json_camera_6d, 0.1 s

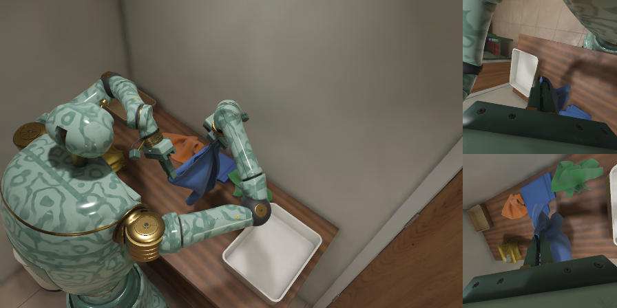R -59 -39 1199, -23 36 90, 67 73 -12, 4. L -189 65 1085, 37 83 42, -70 -5 71, 3. Base. Camera 1249, 10 -65 -75
{"right": {"position": [-0.059, -0.039, 1.199], "rotation": [0.706, -0.577, 0.411, 0.668, 0.734, -0.119], "gripper": 0.004}, "left": {"position": [-0.189, 0.065, 1.085], "rotation": [-0.612, 0.558, -0.561, -0.700, -0.050, 0.713], "gripper": 0.003}, "base": [0.000, 0.000, 0.000]}

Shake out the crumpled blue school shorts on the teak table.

{"right": {"position": [-0.067, -0.053, 1.189], "rotation": [0.706, -0.581, 0.406, 0.673, 0.729, -0.125], "gripper": 0.000}, "left": {"position": [-0.198, 0.052, 1.077], "rotation": [-0.612, 0.558, -0.561, -0.699, -0.049, 0.714], "gripper": 0.000}, "base": [0.000, 0.001, 0.001]}
